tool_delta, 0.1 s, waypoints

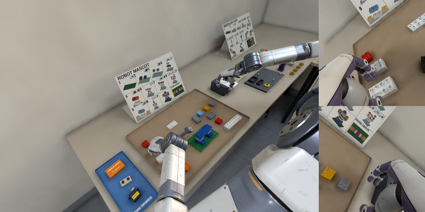R 331 640 818, 0 100 -1, -67 0 75, 48, tips 15 15 124, 24 78 126, 7 78 125, -10 40 66, -22 39 60. L -45 729 456, 0 100 0, 68 0 -73, 38, tips 15 -20 124, 24 -74 126, 6 -73 126, -10 -40 66, -21 -40 60. Base. Camera 784, -5 68 73, 100 8 0

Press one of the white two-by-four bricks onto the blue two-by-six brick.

R500500500500500500499t500500500i500500499m500501500r500500500l501500500 L500500515500500501501t500500500i499500500m500499500r500500500l500500499 B500499500
